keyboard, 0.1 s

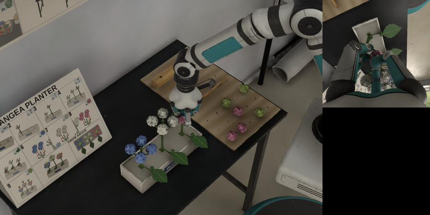R 75 1350 1115, 0 100 0, -46 0 -89, 33, tips 0 -24 147, -11 5 123, 16 21 146, 13 -18 98, -24 -8 147. Base. Camera 1545, 0 76 65, 100 0 0

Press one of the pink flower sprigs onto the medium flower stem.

> f1 x4 little -3 -1 1
